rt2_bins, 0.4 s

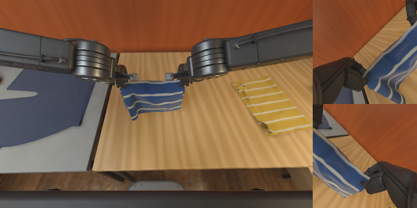R 451 -90 984, 1 0 -100, 100 6 1, 0, tips 15 42 101, 19 52 106, 4 50 105, -11 44 102, -23 46 92. L 445 114 984, 0 -1 -100, -100 2 0, 0, tips 13 -41 100, 18 -52 105, 3 -51 105, -11 -45 103, -24 -46 92. Base. Head 0 54. Camera 126 0 1327, 58 0 -81, 0 -100 0

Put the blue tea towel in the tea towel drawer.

0 117 124 139 128 128 125 254 128 128 128 128 128 128 128 128 128 128 128 128 128 128 128 120 123 139 128 128 126 255 128 128 128 128 128 128 128 128 128 128 128 128 128 128 128 128 128 128 128 128
